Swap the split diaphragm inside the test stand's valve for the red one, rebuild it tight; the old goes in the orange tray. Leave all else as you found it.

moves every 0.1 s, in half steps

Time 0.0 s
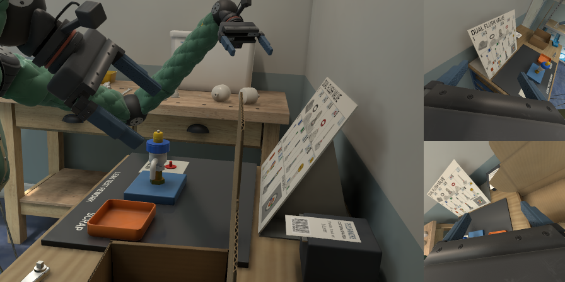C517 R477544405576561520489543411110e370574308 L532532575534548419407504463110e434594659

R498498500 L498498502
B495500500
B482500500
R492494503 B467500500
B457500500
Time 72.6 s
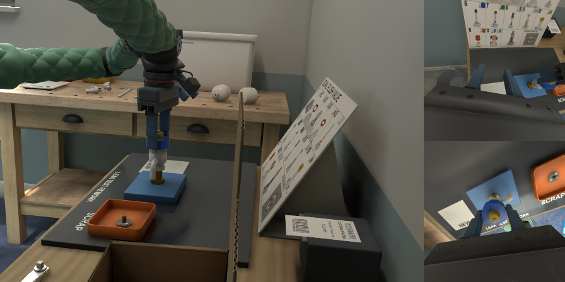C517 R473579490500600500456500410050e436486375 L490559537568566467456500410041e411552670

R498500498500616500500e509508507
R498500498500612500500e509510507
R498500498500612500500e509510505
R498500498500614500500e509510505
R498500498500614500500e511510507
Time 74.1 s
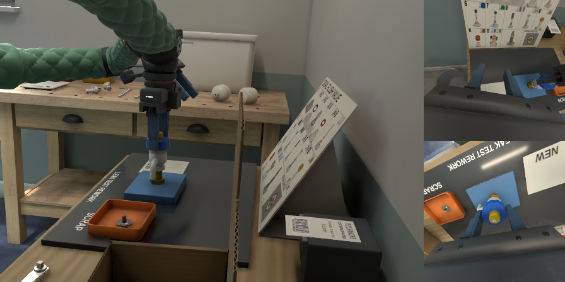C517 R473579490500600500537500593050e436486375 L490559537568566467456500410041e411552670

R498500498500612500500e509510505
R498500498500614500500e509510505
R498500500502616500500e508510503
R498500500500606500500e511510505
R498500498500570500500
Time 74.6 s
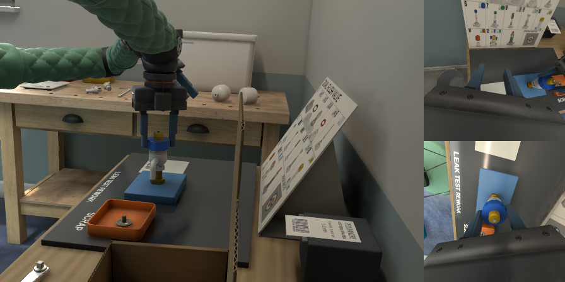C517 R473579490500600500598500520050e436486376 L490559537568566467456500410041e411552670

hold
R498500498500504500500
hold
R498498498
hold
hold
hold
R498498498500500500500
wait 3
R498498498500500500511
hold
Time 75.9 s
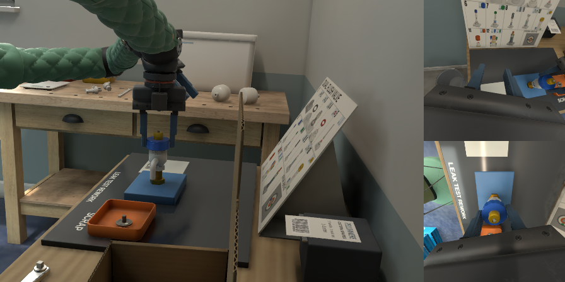C517 R473579490500600500600500508050e436485376 L490559537568566467456500410041e411552670

hold
hold
hold
R498498498500470500500
R498498498500426498500e517536492
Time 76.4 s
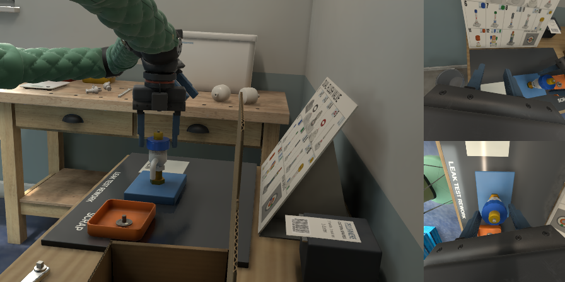C517 R473579490500600500599500515061e436486376 L490559537568566467456500410041e411552670

R498498498502394500500
R500500498500386500500e521548487
R500498498500384500500e521548491
R498498498500382500500
R498496498500384500500e517544494
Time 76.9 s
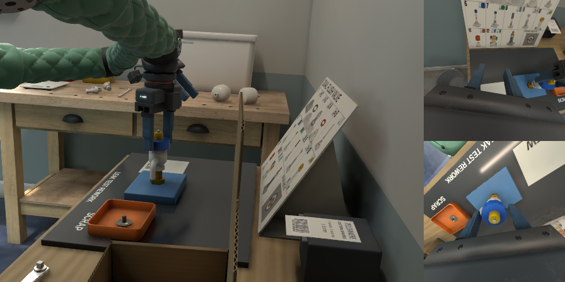C517 R473579490500600500541500591061e439496372 L490559537568566467456500410041e411552670

R498498498500384500500
R498498498500384500500e518544496
R498496498500382500500e518542496
R498498498500382500500
R498498498500384500500
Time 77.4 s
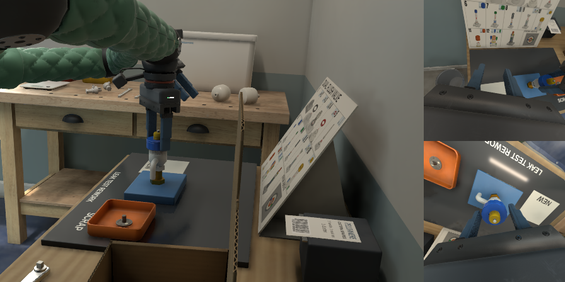C517 R473579490500600500442500582061e442504369 L490559537568566467456500410041e411552670

R498498498500382500500
R498496498500384500500
R498498498500382500500
R498498498500384500500e504506501
R498498498500382500500
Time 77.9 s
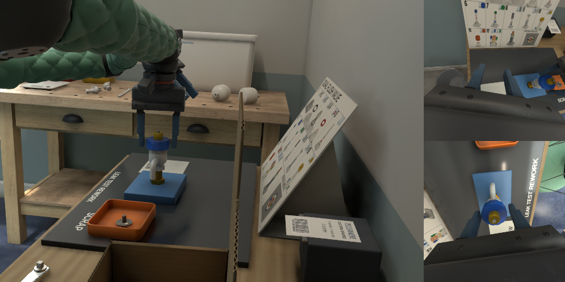C517 R473579490500600500400500491061e442506369 L490559537568566467456500410041e411552670

R498496498500382500500
R498498498500384500500e504506503
R500498498502382500500
R498496500502382500500e504504503
R498498498500384498500
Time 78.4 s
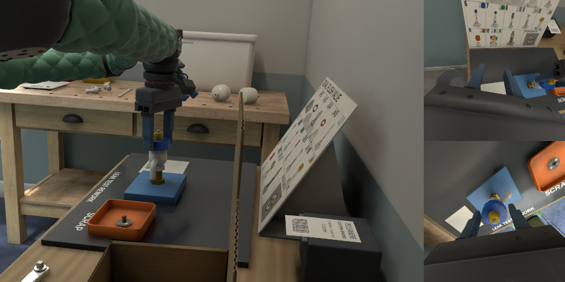C517 R473579490500600500458500409061e442507369 L490559537568566467456500410041e411552670

R498498498500410498500
R498498498500456500500
hold
R498498498500500500480
R498498498
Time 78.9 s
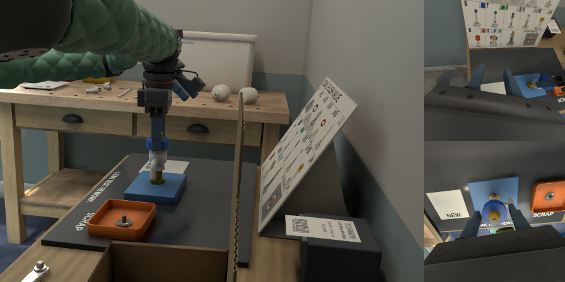C517 R473579490500600500497500400061e442507369 L490559537568566467456500410041e411552670

hold
hold
hold
R498496498500530500500
R498498498502574500500
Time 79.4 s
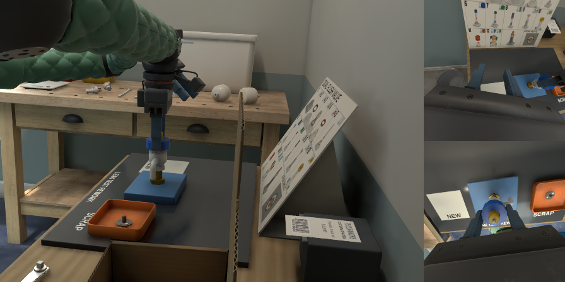C517 R473579490500600500490500401050e442506369 L490559537568566467456500410041e411552670

R498498498502606500500e495476511
R498498498500616500500e498476512
R498498498500616500500
R498498498500618500500e496474513
R498498498500616500500
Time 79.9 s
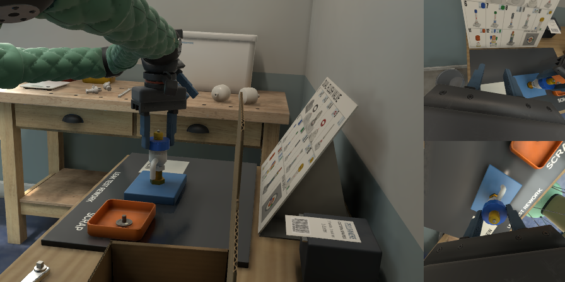C517 R473579490500600500411500454050e440497371 L490559537568566467456500410041e411552670

R498498498500618500500e496474515
R498498498500618500500
R498498498500616500500e496474517
R498498498500616500500
R498498498500616500500e498482514
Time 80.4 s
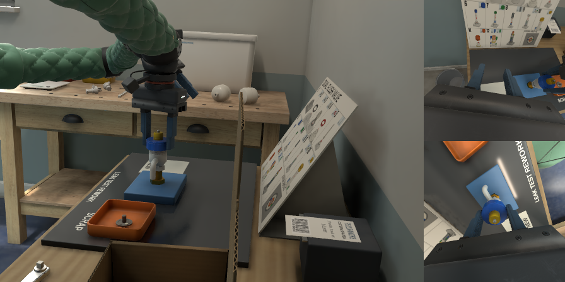C517 R473580490500600500415500553050e436488375 L490559537568566467456500410041e411552670

R498498498500620500500e503494510
R498498498500616500500e509508507
R498498498500616500500e509508505
R498498498500618500500e509510505
R498498498500616500500e509508505
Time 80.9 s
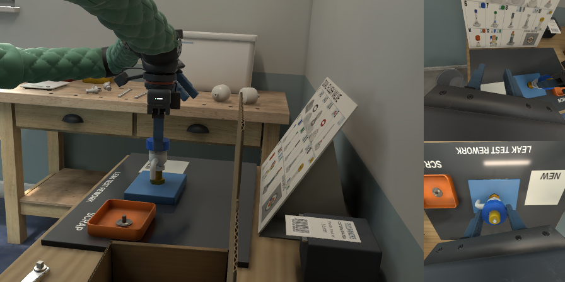C517 R473580490500600500504500600050e436486375 L490559537568566467456500410041e411552670

R498498498500618500500e509508505
R498498498500618500500e509508505
R498498498500616500500e506508503
R498498498500618500500e507508505
R498498498500618500500e509508505
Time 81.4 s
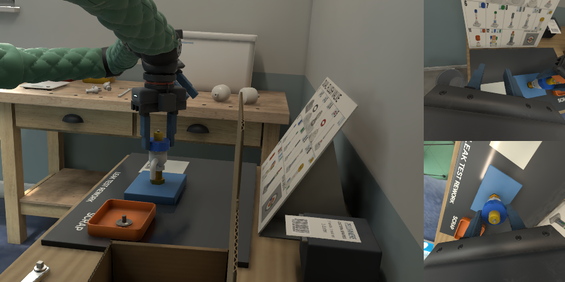C517 R473580490500600500589500546050e436486375 L490559537568566467456500410041e411552670

R498498500500588500500e511510507
R498496500500544500500
hold
hold
R498498498500500500500
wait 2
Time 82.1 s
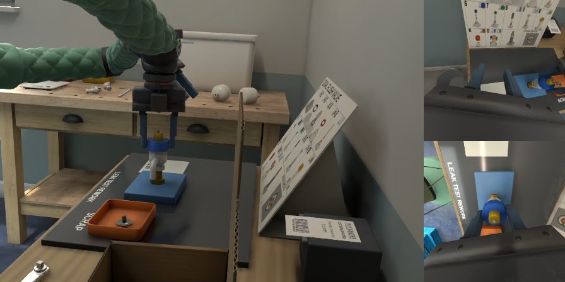C517 R473580490500600500600500508050e436486375 L490559537568566467456500410041e411552670

hold
R498498498500500500511
hold
hold
hold
R498496498500494500500
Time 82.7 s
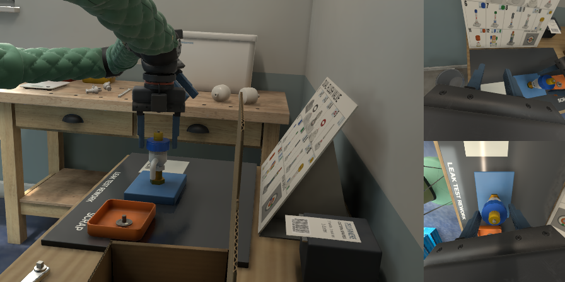C517 R473580490500600500600500508061e436486375 L490559537568566467456500410041e411552670

R498496498500458500500
R498496500500414500500e519540491
R498498498500388500500
R500500498500384500500e523554487
R500498498500386500500
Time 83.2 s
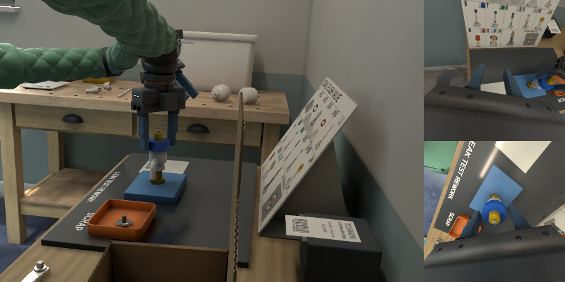C517 R473580490500600500570500571061e438493373 L490559537568566467456500410041e411552670

R498498498500384500500e519546491
R498496498500382500500
R498498498500380500500e517544494
R498498498500384500500e516542496
R498498498500386500500e516542496
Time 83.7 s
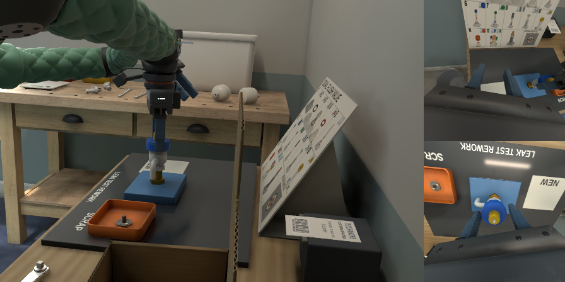C517 R473580490500600500473500596061e441502370 L490559537568566467456500410041e411552670

R498498498500384500500
R498498498500382500500
R498496498500382500500
R498496498500386500500
R498498498500384500500e505506505
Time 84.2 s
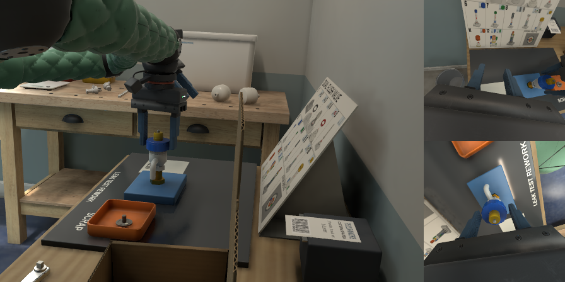C517 R473580490500600500403500525061e442507369 L490559537568566467456500410041e411552670

R498500498500384500500
R498498498500384498500e505504505
R498498498500384498500
R498496498500386500500e505502505
R498498498500384500500
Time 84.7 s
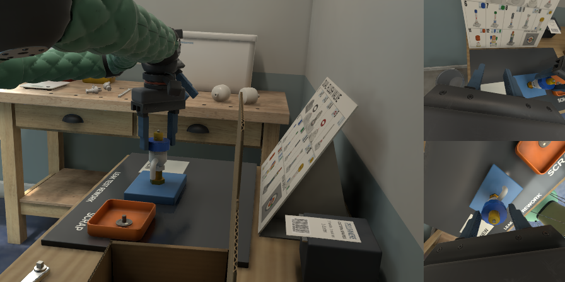C517 R473580490500600500429500429061e442506369 L490559537568566467456500410041e411552670

R500498498500384500500e504506503
R498498498500386500500
R498496498500424500500
hold
hold
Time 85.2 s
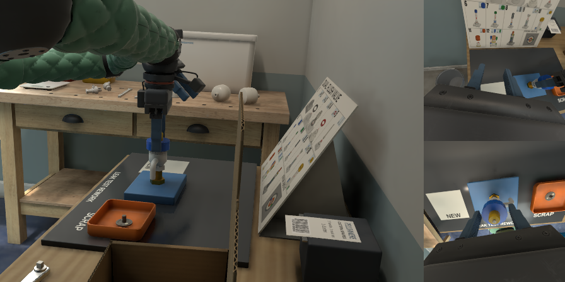C517 R473580490500600500497500400061e442507369 L490559537568566467456500410041e411552670

R498498498500500500480
hold
hold
hold
R498498498502506500500
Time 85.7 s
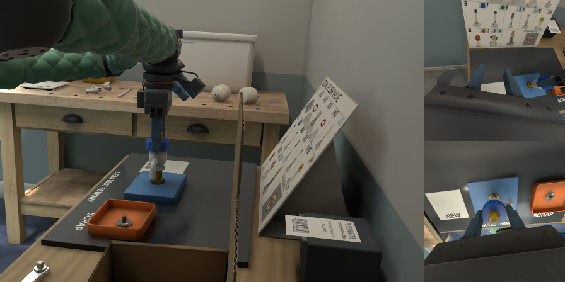C517 R473580490500600500497500400050e442507369 L490559537568566467456500410041e411552670

R498498498502542500500
R498498498500586500500
R498498500500610500500e500478512
R498498500502618500500
R498498498502618500500e495476511
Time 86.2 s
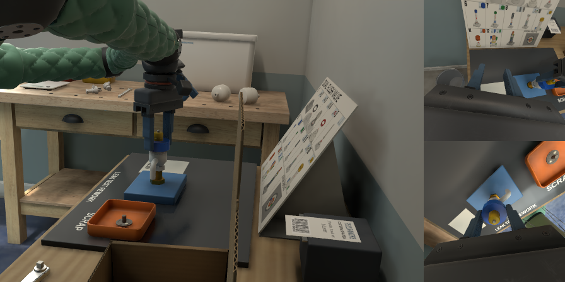C517 R473580490500600500433500426050e441500371 L490559537568566467456500410041e411552670

R498498498500618500500e496472513
R498498498500618498500e496474515
R498498498500618498500
R498498498500616500500e494470519
R498498498500616500500
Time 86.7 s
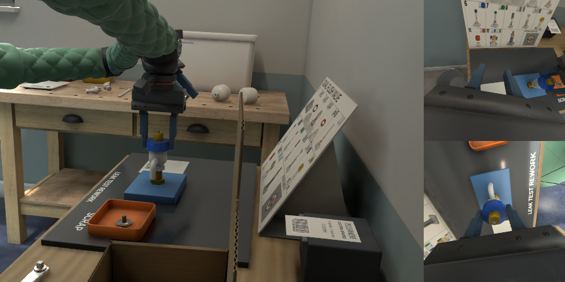C517 R473580490500600500402500522050e438491374 L490559537568566467456500410041e411552670

R498498498500616498500e496474519
R498498498500618500500e502490512
R498498498500618500500e507504509
R498498498500616500500e507506507
R498498498500614500500e509508505
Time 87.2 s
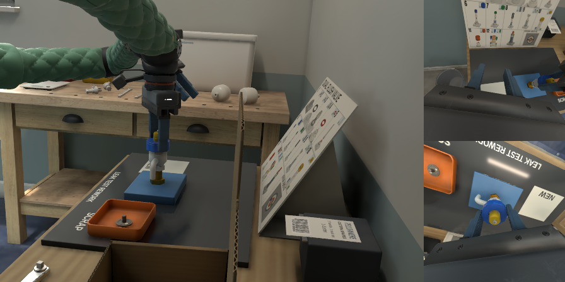C517 R473580490500600500471500596050e436486375 L490559537568566467456500410041e411552670

R498498498500614500500e509508505
R498498498500616500500e509508505
R498498498500616500500e509508507
R498498498500616500500e509510505
R498498500500618500500e509510505
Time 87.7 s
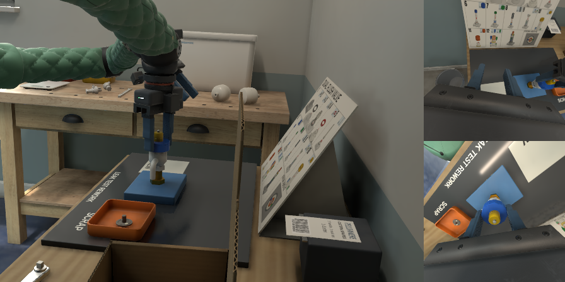C517 R473580490500600500567500575050e436486375 L490559537568566467456500410041e411552670

R498498500500618500500e509508505
R498498500500610500500e509508507
R498498500500574500500
R498498500500534500500
hold
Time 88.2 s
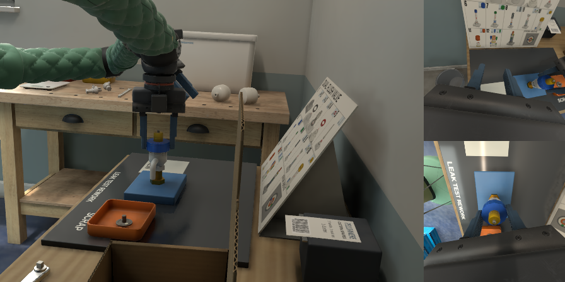C517 R473580490500600500600500508050e436486376 L490559537568566467456500410041e411552670

hold
R498498498500500500500
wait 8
R498498498500500500511
hold
hold
hold
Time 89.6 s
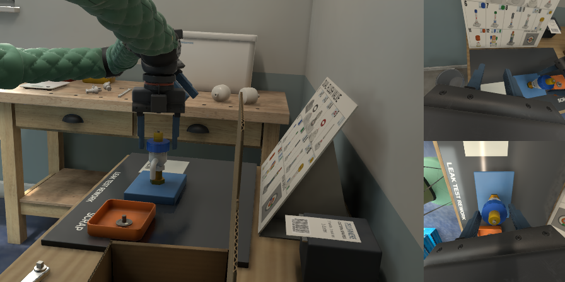C517 R473580490500600500600500507061e436486376 L490559537568566467456500410041e411552670

R498496498500476500500
R498496498500436500500e515532494
R498498498500404500500
R500500498500394500500e521548489
R500498498500388500500
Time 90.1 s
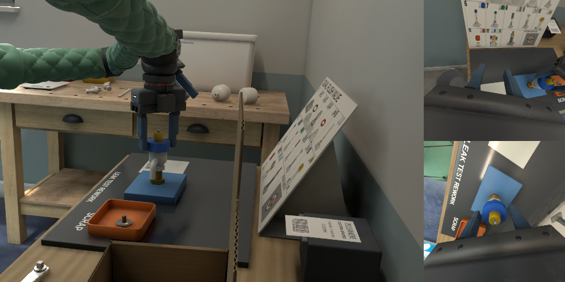C517 R473580490501600500579500561061e438491373 L490559537568566467456500410041e411552670

R498498498500388500500e521548491
R498496498500390500500
R498498498500390500500e517544494
R498498498500390500500e518544496
R498500498500388500500
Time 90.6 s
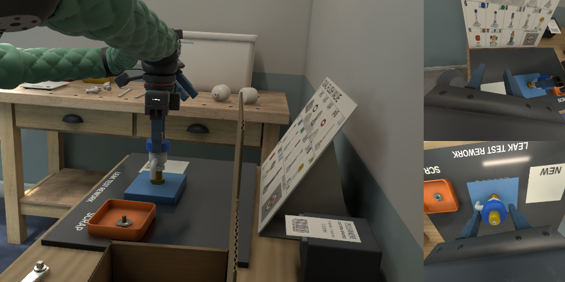C517 R473580490500600500492500600061e441501370 L490559537568566467456500410041e411552670

R498498498500390500500e514534498
R498498498500390500500e505506505
R498498498500392500500
R498494498500392498500
R498498498500392500500e509510505
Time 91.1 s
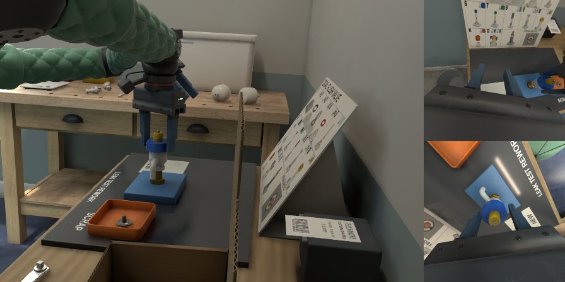C517 R473580490500600500413500549061e441503370 L490559537568566467456500410041e411552670

R500498498500392500500e505498507
R500498498500394500500
R498496498500394498500e510524501
R498496498500394498500e506510503
R498498498500392500500e503498508
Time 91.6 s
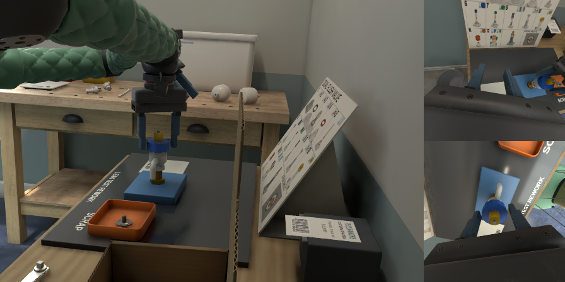C517 R473580490500600500410500457061e441503370 L490559537568566467456500410041e411552670

R498498498500392500500
R498498498500396500500
R498496498500402500500e505498505
R498498498500430500500
hold
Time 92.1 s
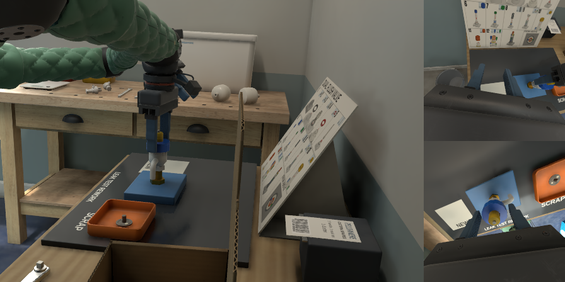C517 R473580490500600500473500404061e441502370 L490559537568566467456500410041e411552670

hold
R500496498500500500480
hold
hold
hold
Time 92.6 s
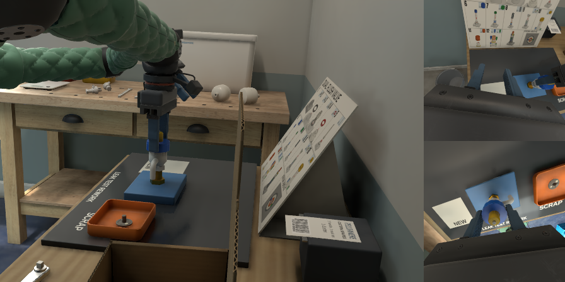C517 R473580490500600500476499403050e441502370 L490559537568566467456500410041e411552670

R498498498502506500500
R498498498502542500500
R498498498500586498500
R498498498500610498500e496472515
R498498498500616500500
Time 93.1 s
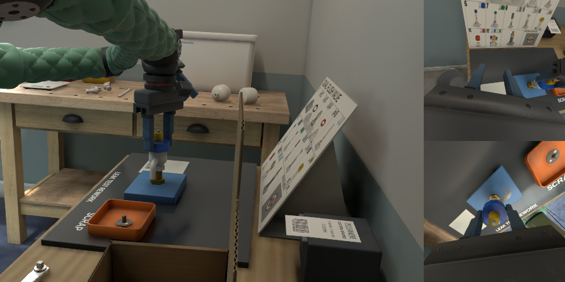C517 R473580490500600500432500427050e440496372 L490559537568566467456500410041e411552670

R498498498502614500500e496478517
R498498498502616500500
R498498498500616500500e494470519
R498498498500614500500e496474519
R498498498500614500500e502490512
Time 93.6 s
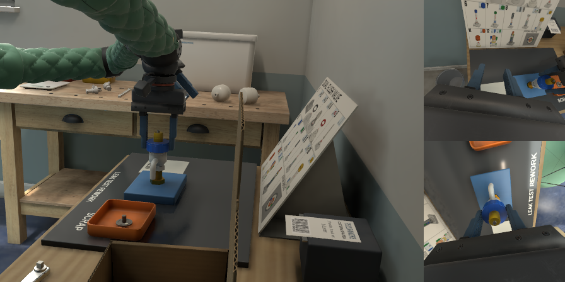C517 R473581490500600500402500520050e437487375 L490559537568566467456500410041e411552670

R498498498500618500500e505500507
R498498498500616500500e507508505
R498498498500616500500e509508505
R498498498500616500500e509508505
R498498498500616500500e509508505
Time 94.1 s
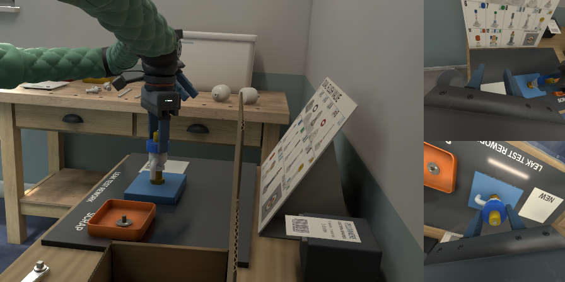C517 R473581490500600500467500595050e436487375 L490559537568566467456500410041e411552670

R498498498500618500500e509510505
R498498498500614500500e509510507
R498498498500618500500e509508507
R498498498500616500500e509508507
R498498498500598500500e509508505
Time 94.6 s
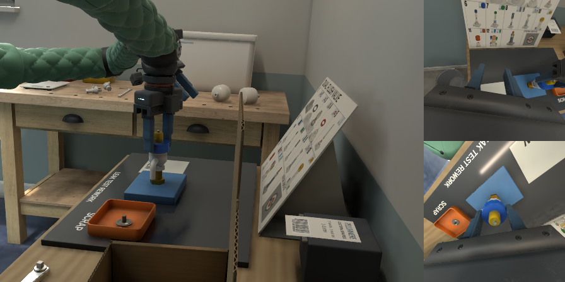C517 R473581490500600500565500576050e436487375 L490559537568566467456500410041e411552670

R498498498500580500500e507508505
R498498498500558500500e507508505
R498498498500538500500
R498498498500522500500e509508505
hold
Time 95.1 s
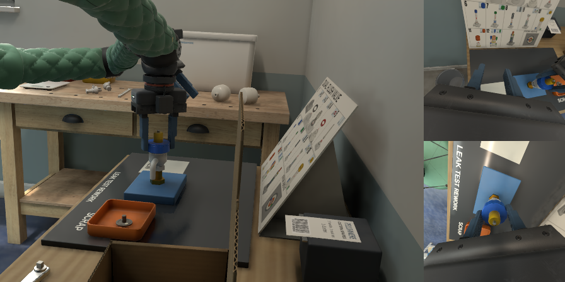C517 R473581490500600500592500539050e436487376 L490559537568566467456500410041e411552670

hold
hold
R498498498500508500500
R498498498500514500500
R498498498500512500500
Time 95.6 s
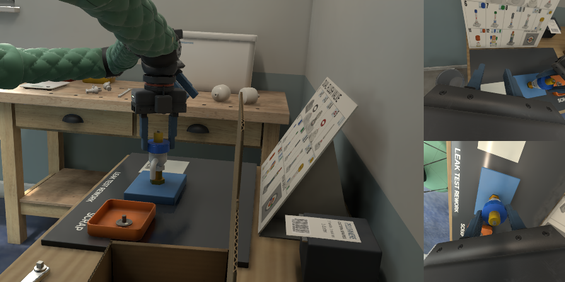C517 R473581490500600500594500533050e436486376 L490559537568566467456500410041e411552670

hold
hold
R499498496500508500500e510514501
R499498496500514500500e510514501
hold
hold
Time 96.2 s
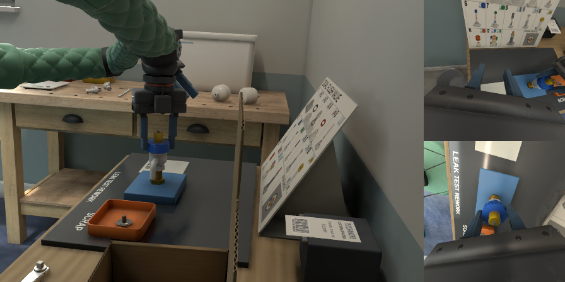C517 R473581490500600500596500529050e437487375 L490559537568566467456500410041e411552670

hold
R498498498500500500500
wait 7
R498498498500500500526
hold
hold
